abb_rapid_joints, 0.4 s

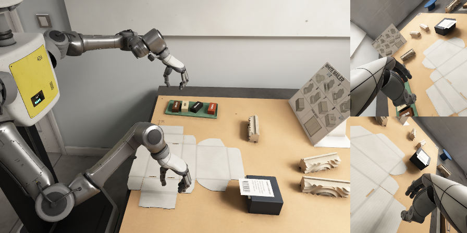R joints 35 27 -33 102 21 -97 41, 658 -201 86, -18 -10 -98, 98 0 -18, 43, tips 14 20 134, 25 79 135, 6 80 135, -11 80 131. L joints 57 60 -48 123 54 -92 66, 628 235 264, -10 6 -99, -99 1 10, 43, tips 14 -21 134, 25 -80 136, 6 -80 135, -11 -80 131. Torso joints 728. Base. Camera 737 -812 805, -9 82 -56, 100 9 -2
T_ROB_R: MoveAbsJ [35.0,27.2,-32.7,102.5,21.4,-97.0,40.9], vmax, fine, tool0;
T_ROB_R: g_MoveTo 43.2;
T_ROB_R: Set_thumb [13.6,20.1,134.0];
T_ROB_R: Set_index [24.7,79.0,135.3];
T_ROB_R: Set_middle [6.3,79.9,135.4];
T_ROB_R: Set_ring [-11.2,79.9,131.4];
T_ROB_L: MoveAbsJ [57.1,60.0,-48.1,123.2,54.2,-92.1,65.6], vmax, fine, tool0;
T_ROB_L: g_MoveTo 42.7;
T_ROB_L: Set_thumb [13.7,-21.1,134.0];
T_ROB_L: Set_index [24.7,-80.1,135.8];
T_ROB_L: Set_middle [6.3,-79.8,135.4];
T_ROB_L: Set_ring [-11.2,-79.8,131.4];
Set_torso [727.5];
Set_base [0.0,0.0,0.0];

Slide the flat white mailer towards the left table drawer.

T_ROB_R: MoveAbsJ [33.6,26.8,-33.6,100.8,20.1,-94.1,40.9], vmax, fine, tool0;
T_ROB_R: g_MoveTo 34.0;
T_ROB_R: Set_thumb [14.1,28.4,133.0];
T_ROB_R: Set_index [24.7,73.4,134.8];
T_ROB_R: Set_middle [6.3,75.8,135.3];
T_ROB_R: Set_ring [-11.2,75.9,131.3];
T_ROB_L: MoveAbsJ [53.2,53.8,-56.0,115.2,45.5,-86.6,64.8], vmax, fine, tool0;
T_ROB_L: g_MoveTo 34.5;
T_ROB_L: Set_thumb [14.7,-28.1,133.0];
T_ROB_L: Set_index [24.7,-74.2,134.5];
T_ROB_L: Set_middle [6.3,-75.7,135.3];
T_ROB_L: Set_ring [-11.2,-75.7,131.3];
